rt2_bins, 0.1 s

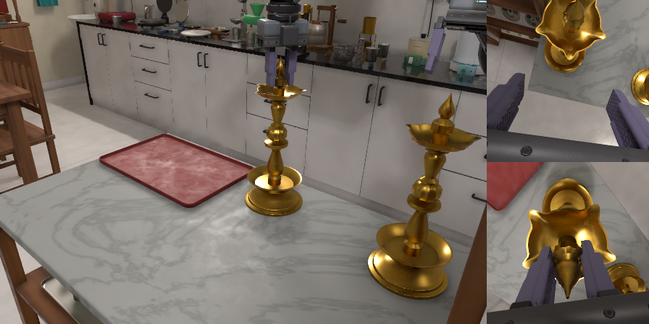R 487 39 307, 0 0 -100, -85 53 0, 31. L 414 370 368, 41 4 -91, 8 -100 -1, 94. Base. Camera 1177 525 524, -68 -58 -44, -65 76 1

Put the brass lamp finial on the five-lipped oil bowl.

0 127 128 128 128 128 86 255 128 128 128 128 128 128 0 128 128 128
